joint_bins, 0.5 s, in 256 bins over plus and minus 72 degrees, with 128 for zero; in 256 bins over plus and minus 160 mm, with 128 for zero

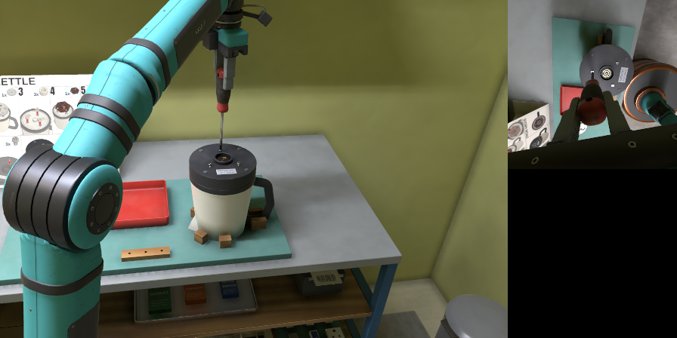R joints 56 8 66 0 106 -142, 422 -531 394, 0 0 -100, -100 7 0, 31. Base. Camera -412 10 811, 67 -51 -54, -57 -82 7

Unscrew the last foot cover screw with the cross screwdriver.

128 128 127 128 128 210 50 128 128 128
